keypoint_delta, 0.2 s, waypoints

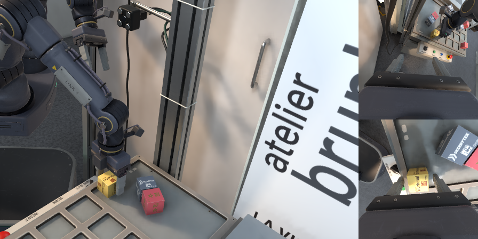R -96 760 772, 0 100 0, 73 0 -69, 78. L -187 563 1075, 35 75 -56, -49 -36 -80, 78. Camera 792, 7 56 82, 99 -13 0

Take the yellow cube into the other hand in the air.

R499503501501501499501500499 L500500500
